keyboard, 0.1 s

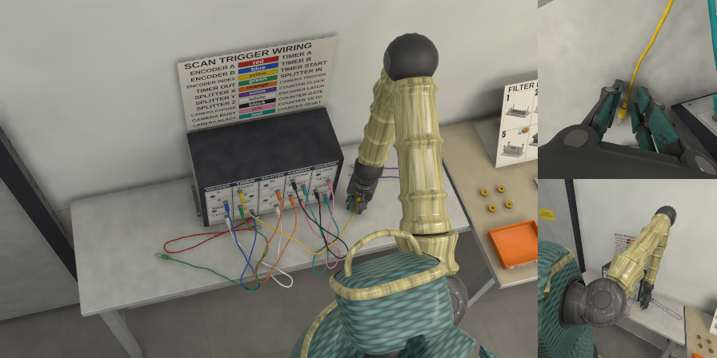R 337 1705 878, 1 100 0, -92 1 38, 24. Base. Camera 1729, 3 87 49, 100 -3 0

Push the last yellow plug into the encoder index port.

> f2
